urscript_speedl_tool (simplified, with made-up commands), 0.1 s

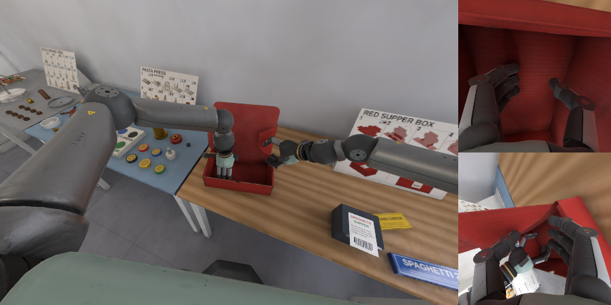R 168 488 442, -50 64 58, 42 77 -48, 47, tips 0 -35 145, 23 30 147, 0 30 147, -23 30 146. L -13 602 434, 3 99 15, 16 -16 98, 50, tips 0 34 145, 23 -33 146, 0 -33 146, -23 -33 146. Base. Camera 628, 0 74 67, 100 0 0

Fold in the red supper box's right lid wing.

right: speedl(in_tool([-0.031, 0.099, -0.119, -0.05, -0.09, -0.09]), a=5)
right: rq_move(160)
right: set_thumb([0.000, 0.012, -0.003])
right: set_index([0.000, 0.000, 0.000])
right: set_middle([0.000, 0.000, 0.000])
right: set_ring([0.000, 0.000, 0.000])
left: speedl(in_tool([-0.006, -0.001, -0.009, 0.00, 0.00, 0.00]), a=5)
left: rq_move(147)
left: set_thumb([0.000, 0.000, 0.000])
left: set_index([0.000, 0.000, 0.000])
left: set_middle([0.000, 0.000, 0.000])
left: set_ring([0.000, 0.000, 0.000])
set_base([0.000, 0.000, 0.00])
